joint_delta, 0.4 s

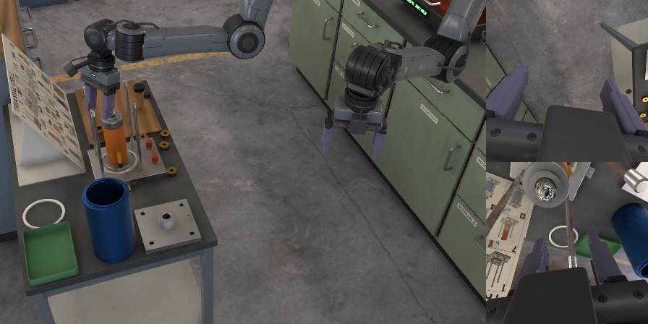R joints 13 9 69 86 35 -88 105, 244 -694 259, 18 -11 -98, 49 87 -1, 52. L joints 24 -12 -38 89 13 -115 28, 461 -55 393, 0 0 -100, 0 -100 0, 94. Torso joints 646. Base. Camera 1417 -209 1191, -74 -6 -67, -11 99 4

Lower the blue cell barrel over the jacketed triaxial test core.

R495601384384400428412500 B500500500
